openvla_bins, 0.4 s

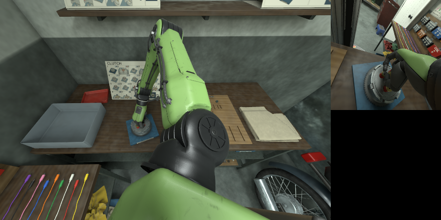R -140 86 695, 0 60 80, -39 74 -55, 0, tips 12 36 107, 25 54 108, 6 45 70, -10 42 62. Base. Head -66 52. Camera 694, 0 -61 -79

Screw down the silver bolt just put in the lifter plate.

128 128 128 128 128 128 1 129 128 128 128 128 128 128 128 128 128 128 128 128 128 128 128 128
